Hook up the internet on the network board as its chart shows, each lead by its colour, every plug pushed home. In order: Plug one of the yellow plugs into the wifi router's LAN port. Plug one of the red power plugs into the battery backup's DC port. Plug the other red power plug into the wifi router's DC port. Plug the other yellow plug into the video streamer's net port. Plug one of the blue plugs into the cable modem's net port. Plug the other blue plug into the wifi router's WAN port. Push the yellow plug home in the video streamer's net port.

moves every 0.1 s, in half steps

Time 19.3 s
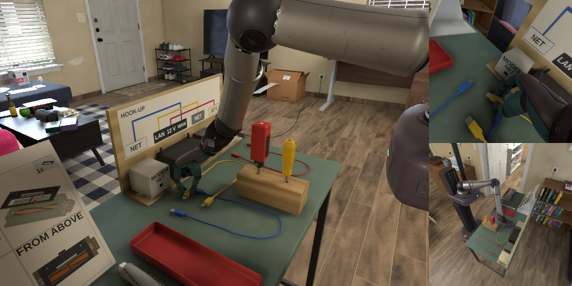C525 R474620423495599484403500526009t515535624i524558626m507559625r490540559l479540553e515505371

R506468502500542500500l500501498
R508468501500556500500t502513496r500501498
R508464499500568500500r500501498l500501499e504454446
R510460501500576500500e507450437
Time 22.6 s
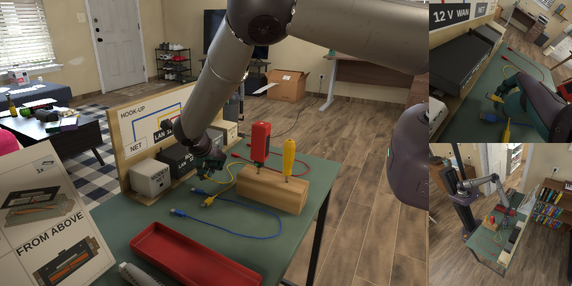C525 R486615434487599510559500581009t515534624i524558626m506559625r490543556l478542551e514500354

R452504534
R462502527
R471500520
R485500513
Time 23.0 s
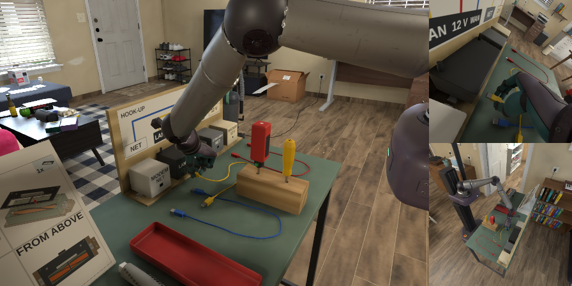C525 R479616439487599510560500580009t515534624i524558626m506559625r490543556l478542551e513505359

hold
hold
hold
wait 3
R494498504
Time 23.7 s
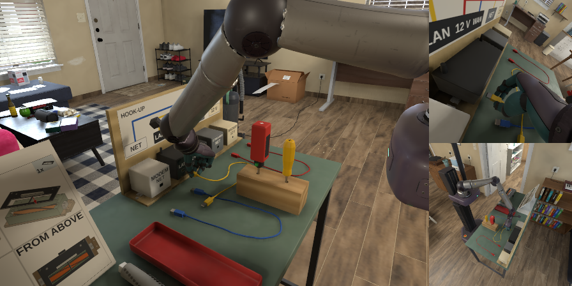C525 R478616439487599510560500580009t515534624i524558626m506559625r490543556l478542551e513505360

R489500509
R487500511
R487500511
R491498509
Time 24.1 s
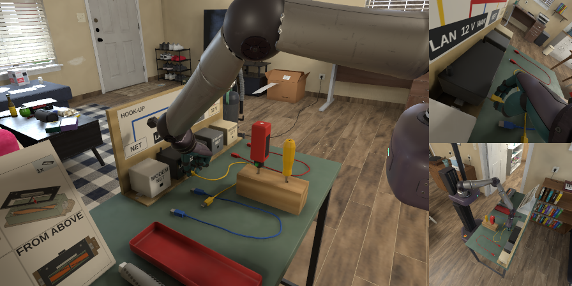C525 R476616441487599510560500580009t515534624i524558626m506559625r490543556l478542551e513507362

R490498507
R492498505
R492498505
Rt503513496m500495498
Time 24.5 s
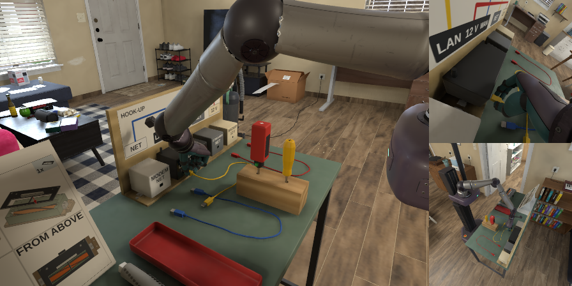C525 R475616441487599510560500580009t514534624i523558626m506559625r490543556l478542551e513508363

R498498502500498500500m500494498
Rt504515495i499492497
Rt504517494i499491496m499493497
Rt504518494m499492497
Ri498490497
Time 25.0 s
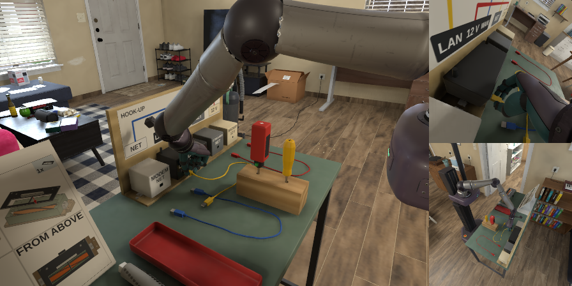C525 R475616441487599510559500581009t515535624i524558625m506559625r490543556l478542551e513508363

hold
R498498502
hold
hold
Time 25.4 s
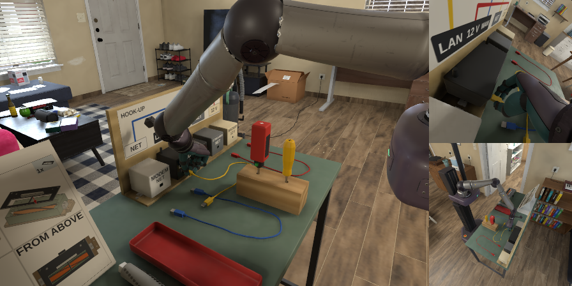C525 R475616442487599510559500581009t515535624i524558626m506559625r490543556l478542551e513508363

R494500502500504500500t504526489i498486494m500489494r500500501
R490500505500506500500t505531486i497483493m500486493
R487500507500508500500t506532485m499485492
R483500507500508502500m499485493r499500500
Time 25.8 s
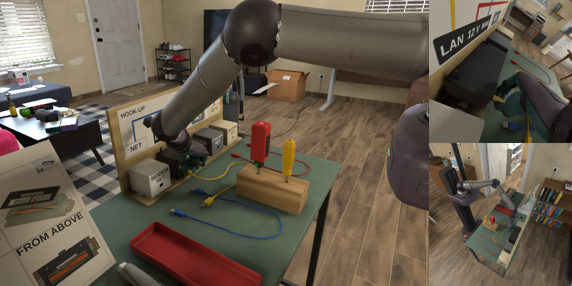C525 R474616442488599510562499578008t514535624i523558626m505559625r490543556l478542551e513510364

R483498507500508502500i497483493
R481498508500508502500
R477500508500508502500
R475500508500508502500
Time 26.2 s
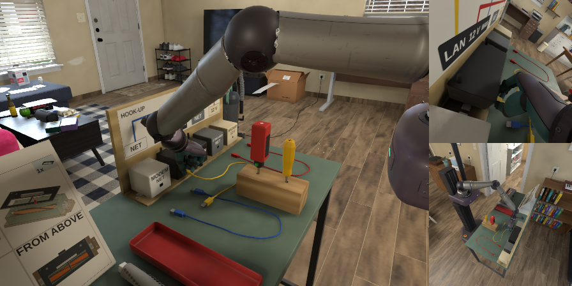C525 R472616443489599511566499575007t513536624i524558626m507559625r489543556l478542551e513512366

hold
Rt506531486m498484492
hold
hold
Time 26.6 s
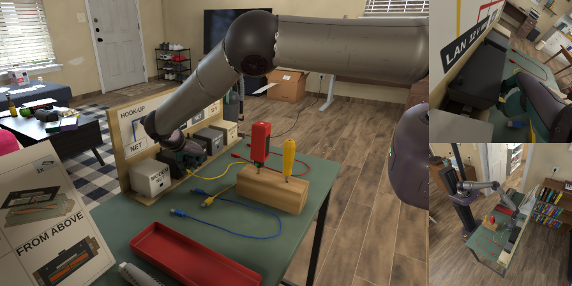C525 R472616443490599511568499573007t510537623i524558626m506561626r489543556l478542551e513514368

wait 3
R494500500t504516494i498491497m500491496
R502500498t501500500i500499500m500499500
Rt500498500i500502500m500502500
R504498498t500496500i500504500m500504500
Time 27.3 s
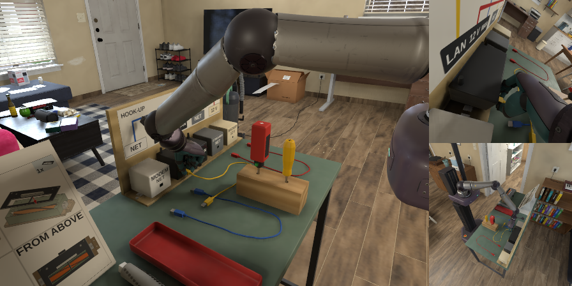C525 R472616443489599511568499574010t510536623i524559626m506562626r489543556l478542551e513513367

R506486496t502489500i500510499m500509499r500499502l500499501
R514468495t504484501i500516499m500515499r500500504l501497503
R524448500t504488501i499512499m500509499r500499504l500499504
R539436509i499505500m500503500l501499503
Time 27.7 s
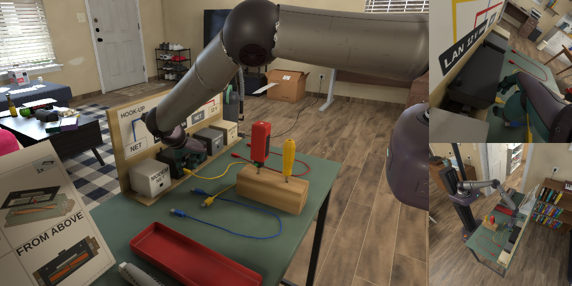C525 R473612443488599511567500574038t513521624i524574625m506575625r490542560l478540553e513509365

R557446536r501497504l501499506
R575464562500498500500t501500500r501498504
R589482587500496500500t501500500r500499505
R594492597500494500500r500500502
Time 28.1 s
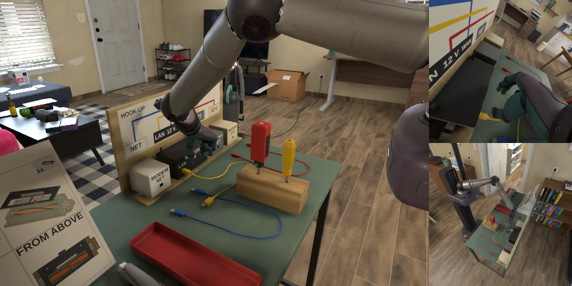C525 R483606451488599511567500575039t514520624i523574625m506574625r490540564l479539559e515500367

R594498601500494500500r500500502
R594500601500494500500
R594502603
R596502603500494502500
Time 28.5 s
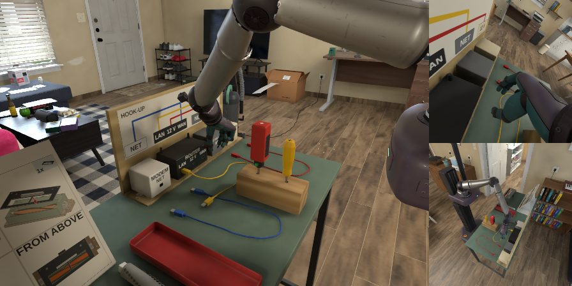C525 R498606467488599510564500577039t515520624i523574625m506574625r490540566l479539559e518498378

R594502603
R594502601500494500500e535496588
R594502601500494500500e541498591
R592502599
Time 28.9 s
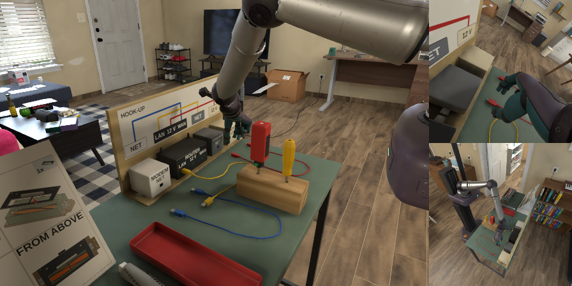C525 R512606484487599510562500579039t515520624i523574625m506574625r490540566l479539559e523497392

R585506594502496502500
R577512584502496502500
R566518571
R555522558500496500500
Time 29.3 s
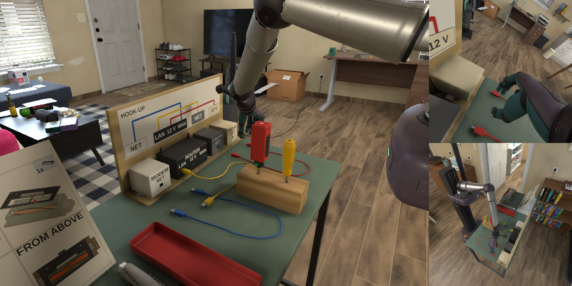C525 R525608498486599510560500580039t515520624i523574625m506574625r490540566l479539559e530498404

R543522543
R531518532
R519510519
hold
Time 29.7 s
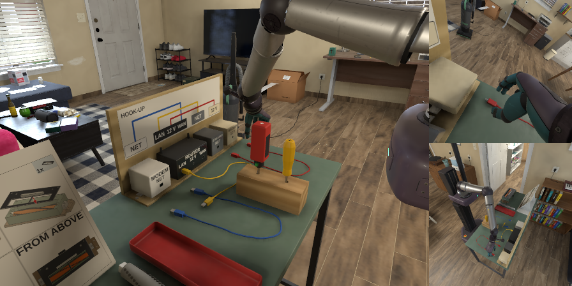C525 R531611504486599509559500581039t515520624i523574625m506574625r490540566l479539559e533502410

R506500502
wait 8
R500500498
hold
hold
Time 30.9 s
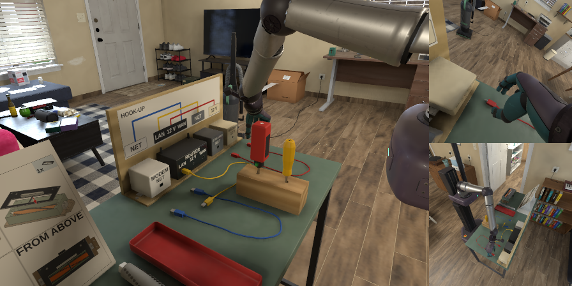C525 R531612505486599509559500581039t515520624i523574625m506574625r490540566l479539559e533502410

R502528498502506502500t500505500i500495500m500495500
R504554496502510502500
R504566496502510502500t500505500i500495500m500495500
R504558496t500504500i500495500m500495500
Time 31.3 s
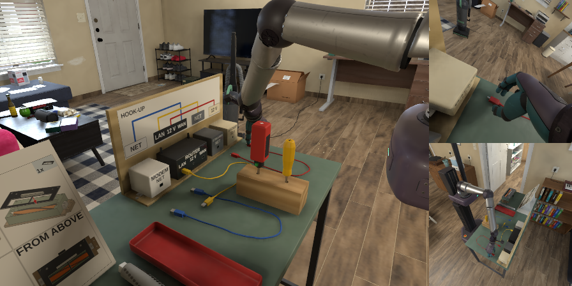C525 R531620504486598511562500578028t515525624i523568625m506569625r490540566l479539559e532508410

R504536498t500504500i500495500m500495500
Rt500504500i500495500m500495500
Rt500504500i500495500m500495500
Rt500504500i500495500m500495500
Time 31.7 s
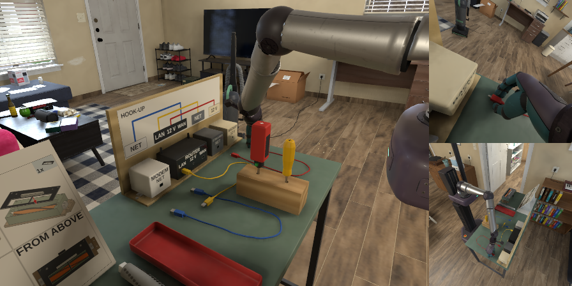C525 R532623504486598511563500578017t515530624i524562626m506563625r490540566l479539559e532512411

Rt500504500i500495500m500495500
Rt500504500i500495500m500495500
Rt500505500i500494500m500495500
Rt500501500i500499500m500499500
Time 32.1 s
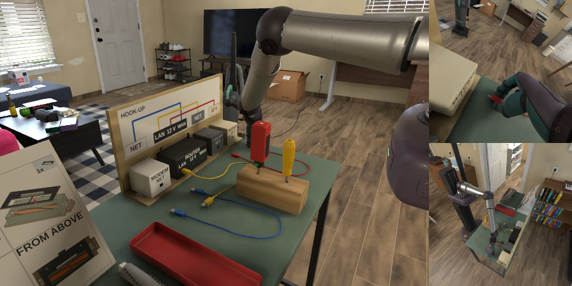C525 R532623504486598512563500578011t515532625i524558626m506558626r490540566l479539559e532512410

Rt501508497i499497498m500498498r500500499l500500499
Rt501515495i499494497m500495497r500500497l500500498
Rt502518494i498491497m499493497l501500497
Rr500500497
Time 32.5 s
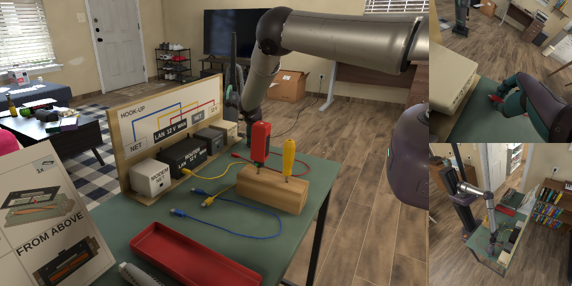C525 R531623504486598511563500578009t515534624i524558626m506559625r490540564l479539557e532512410

Ri498491497m499492497r500500497l501501497
Rr500500497
R502494498r500500497l500500498
R504480496r500500497l500500498
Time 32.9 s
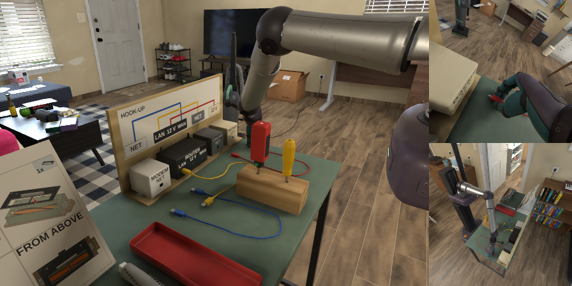C525 R532623504486598511563500578009t515534624i523558626m506558625r491540560l479539554e532512410

R507462487500496500500
R516446475500494500500
R523448462500490500500t501511496i499493497m500495498r499501498l500501498
R530462452500490500500
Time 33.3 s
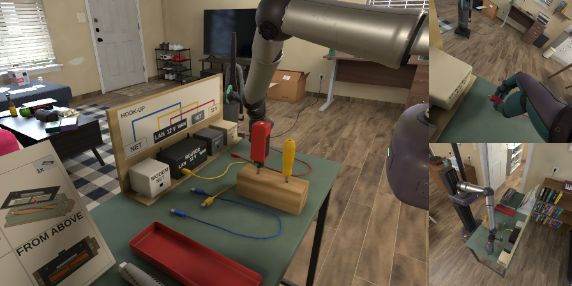C525 R534615500486598511560500580009t515533624i523557625m506558625r490540558l479540552e531504408

R532478451500492498500i499494498
R529490458500494498500r500501499l500501499
R520496468
R513498483
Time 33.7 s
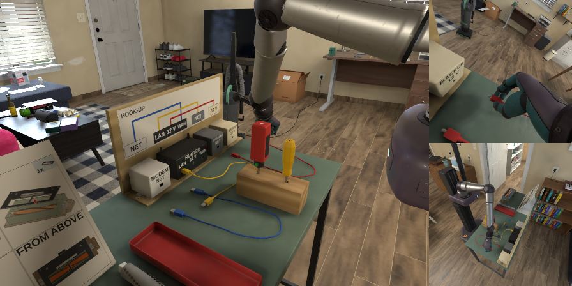C525 R538614494486598510557499582009t515533624i523558625m506558625r490541556l478541551e529499404

Rr500502499
R504498498
hold
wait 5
R487502509
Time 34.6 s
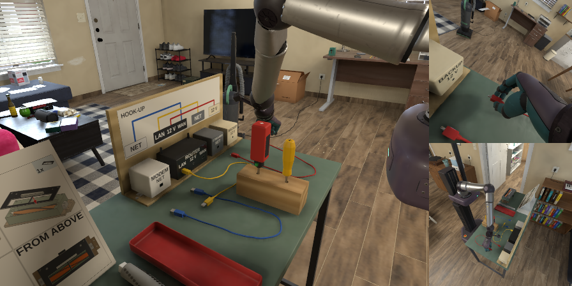C525 R538613493486598510557499582009t515533624i523558625m506558625r490543556l478541551e529499403

R471504520
R450508534498502500500
R437510543
R433510545e515538533
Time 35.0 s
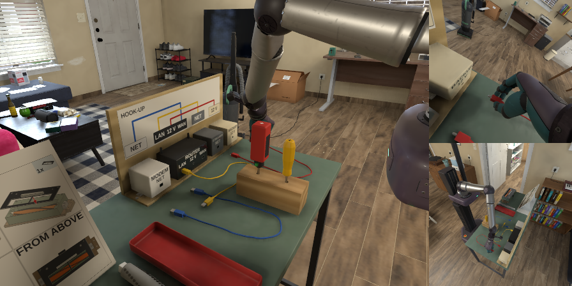C525 R533614497486599510558500582009t515533624i523558625m506558625r490543556l478541551e530502406

R435508545e515542533
R445502538500500500500e514534527
R454500532e510534519
R468498523
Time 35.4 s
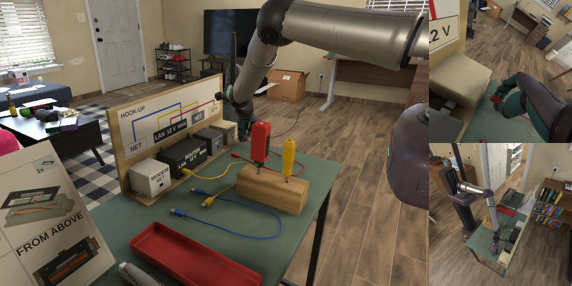C525 R523616504487599509558500582009t515533624i523558625m506558625r490543556l478541551e532508410

R477498516
R485498509
R488498505
R490498505
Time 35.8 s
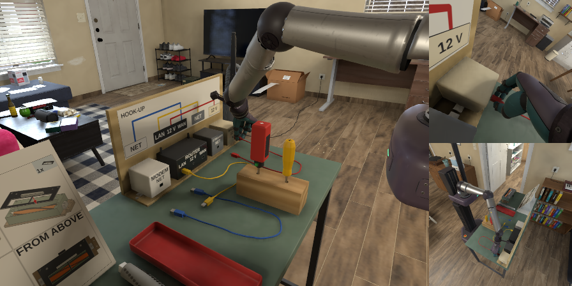C525 R518616507487599509558500582009t515533624i523558626m506558625r490543556l478541551e532510411

R492498503
hold
R494498500t502513496i499492497
Rt502515496m500493497
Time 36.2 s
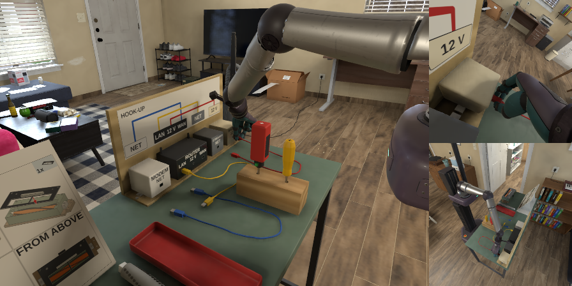C525 R518616507487599509558500581009t515534624i523558625m506558625r490543556l478541551e533511411

Rt502516495i499491497
hold
hold
R492498501500502500500t504524491i497487495m499489495
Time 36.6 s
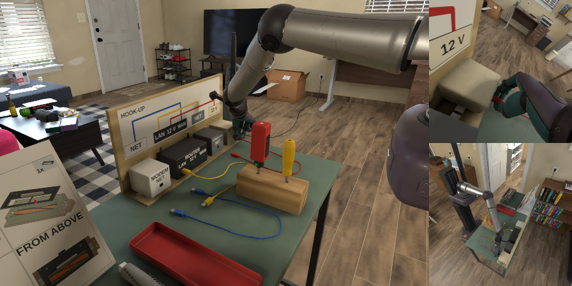C525 R518616507487599509558500581009t514534624i524557625m507558625r490543556l478541551e533511411

R488498501500506500500t505530487i496484493m499486493
R484498503500508502500t505531487i497483493m499485493
R482500503500508502500i497483493
R480500506500508502500t506530486m498485492
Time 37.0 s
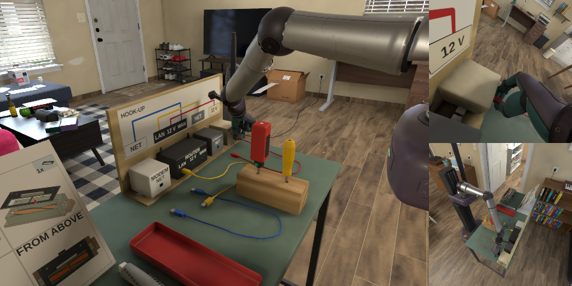C525 R518616508488599509562500579008t514535624i524557625m508558625r490543556l478541551e533513412

R476498504500508502500
R474498504502508502500
R474498504502508502500
hold
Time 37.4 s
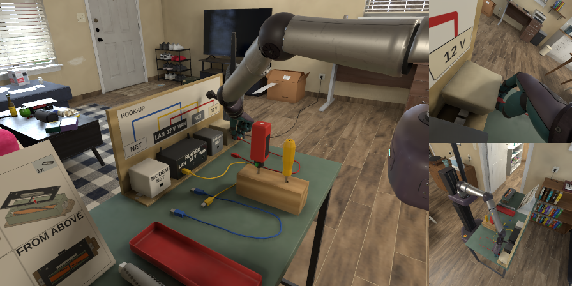C525 R516616508489599510566500575007t512535624i522557625m507559625r490543556l478541551e533516412

R482500503t509529487m498483492
hold
hold
hold
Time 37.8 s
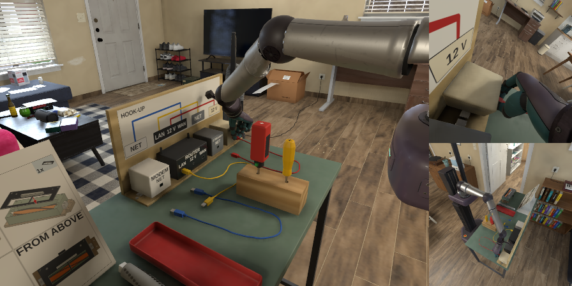C525 R516616508489599510567500574007t511536623i522557625m507559625r490543556l478541551e533517412

Rt507530486m498484492
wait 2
R494500498t504516495i500491497m499491497
R502498496t501500500i500499500m501500500
Rt501498500i500502500m501502500
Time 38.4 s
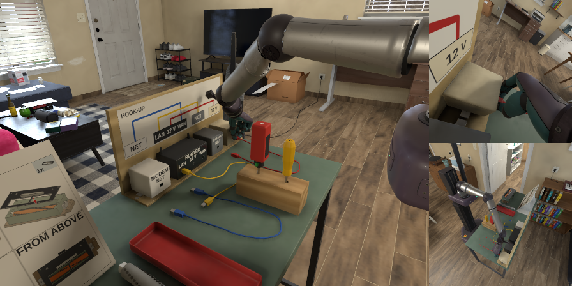C525 R516616508489599511567500575009t511535624i523558626m507560626r490543556l478541551e533516412

R502498496t501496500i499504500m501504500
R506488494t502490500i500510499m500509499r500499502l500499501
R509472491t502486501i500516499m499515499r500497503l500498505
R515452483500498500500t502489500i501513499m499510499r500498506
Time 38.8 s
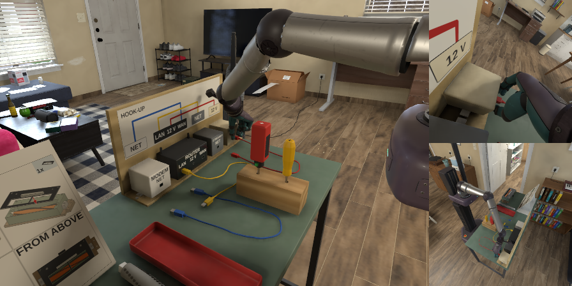C525 R516614507488599511566500575034t513524624i522572625m507573625r490541558l478540554e532513411

R516442471500496500500t502494500i501506500m499504500r500499504
R510450445500494500500t502498500i501500500
R500466420500492502500r500500502l501500502
R491490408500492502500
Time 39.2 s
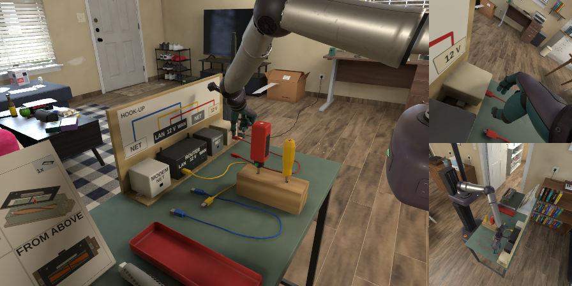C525 R517607499487599510564500577039t515520624i523574625m506574625r490540562l479539557e529502405

R489506409500492502500r500500502
R490518421500494500500r500500502l500500502
R491522435500496500500r500500502
R494522450500496500500r500500502l500500502
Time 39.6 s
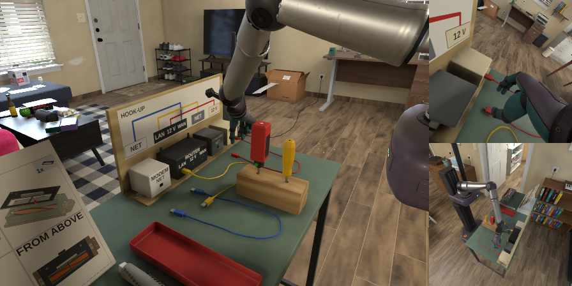C525 R515609486486598510561500579039t515520624i523574625m506574625r490540565l479539559e524498395

R495520462
hold
R499506488
hold
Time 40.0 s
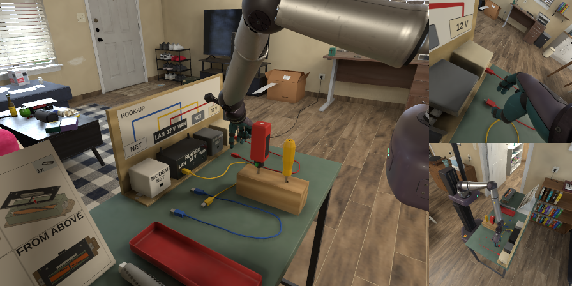C525 R514611482486598510560500580039t515520624i523574625m506574625r490540566l479539560e522499392

hold
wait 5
R502530500500506500500t500504500i500496500m500495500
R502556502502510500500
R502570502t500504500i500496500m500495500
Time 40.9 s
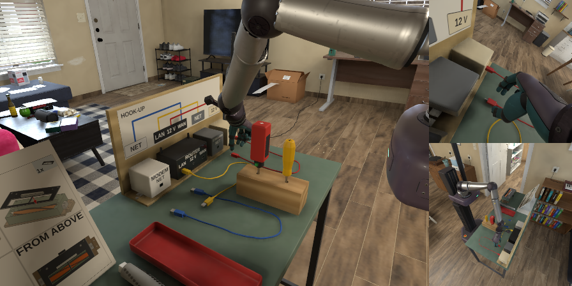C525 R514613482486598510561500579035t515522624i523572625m506571625r490540566l479539560e522503392

R502558502t500504500i500496500m500495500
R502536500i500496500m500495500
R504518500t500503500i500496500m500495500
Rt500503500i500496500m500495500
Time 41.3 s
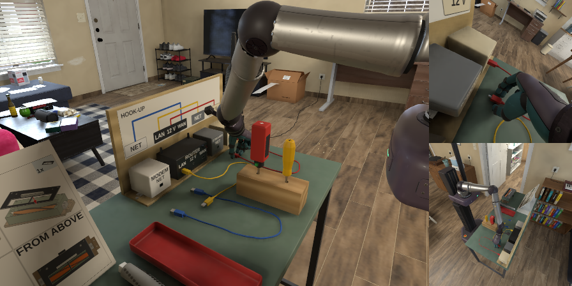C525 R514623483487598511563500577024t515526624i523566625m506564625r490540566l479539560e521510392

Rt500504500i500496500m500495500
Ri500496500m500495500
Rt500504500i500496500m500495500
Rt500504500i500496500m500495500
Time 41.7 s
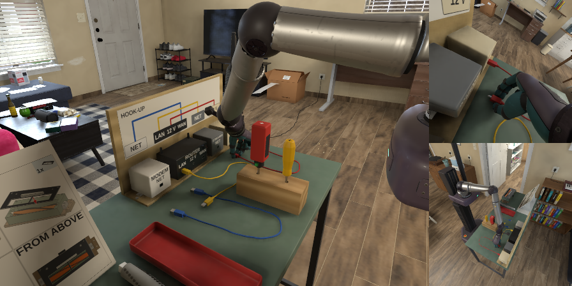C525 R515623483487598512563499577015t515530624i523562625m507559625r490540566l479539560e521510392

Rt500504500i500496500m500496500
Rt500499500i500496500m500501500
Ri500496500m500501500
Rt500506498i500499499m500498499
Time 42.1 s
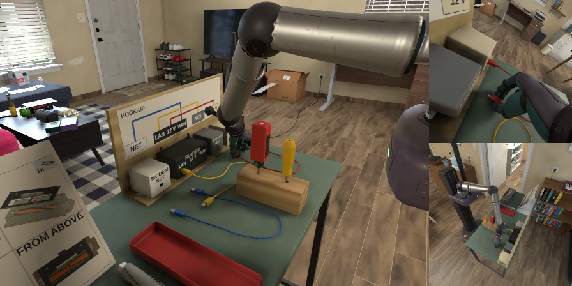C525 R515623483487598512563499577013t515530625i524558626m507558625r490540566l479539560e521510392

Rt501513496i499498498m499494498r500500498l500500498
Rt502519495i499495498m499491497r500500497l501500497
Ri499493498
R500494496t501516495r500500497l501501497
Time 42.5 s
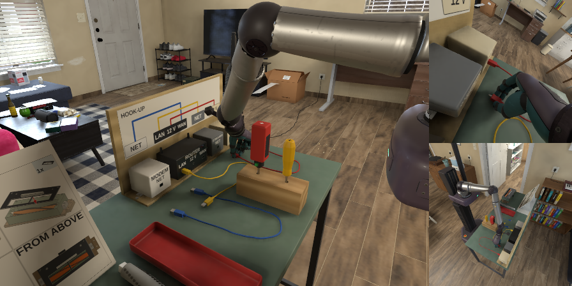C525 R514623483487598512563499577009t516534624i524559625m506557625r490540563l479539557e521510392

R499480492i499492497r500500497
R495462482m499491496l500500498
R492442471500496500500r500500497l500500498
R482440447500494500500
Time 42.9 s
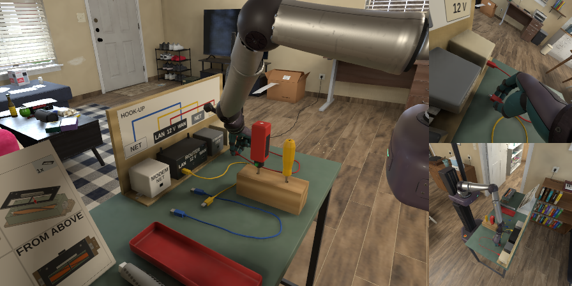C525 R514619481487598512563500577009t516534624i524558625m506557625r491540560l479540555e520506390

R472452420500490500500r500501497l500501498
R464472396500488500500
R459488383500488500500e481470407
R459498383500488498500r499501499l500501498
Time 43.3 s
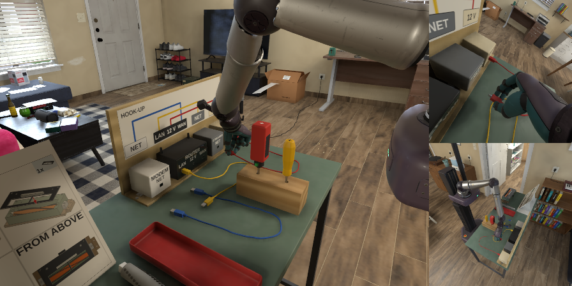C525 R508612466486598511558499581009t516534624i524558625m506557625r491541557l479541552e517498377

R461504391500490500500
R466506402500490500500
R472504418500492500500r500502499
R477502434500494500500
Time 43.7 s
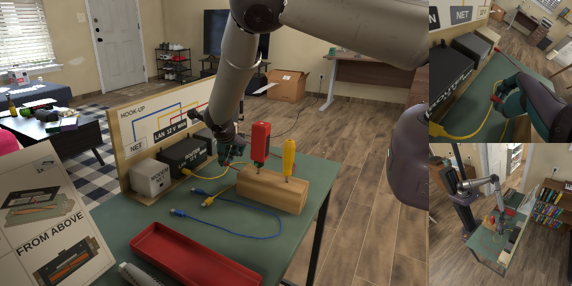C525 R502613449486598510554499584009t516534624i524558625m506557625r490542556l478542551e515497363

R484502449
R489502465
hold
hold
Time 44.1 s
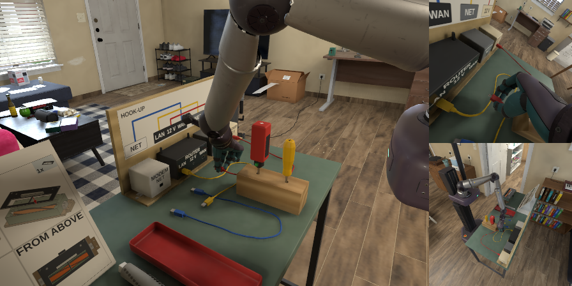C525 R499613443485598510552499585009t515534624i524558625m506557625r490543556l478542551e515497357

hold
hold
R502498500
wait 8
R491502509500498500500t500515495i498492497m500491495
R477506518498498498500
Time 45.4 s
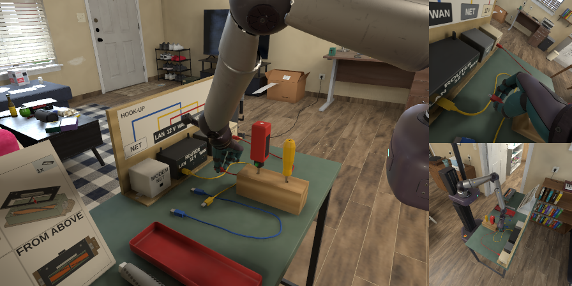C525 R499614442485598510552499585009t515533624i524558625m506557625r490543556l478542551e515497357

R460510529
R449510536496498498500
R445510538
R447506536498498500500
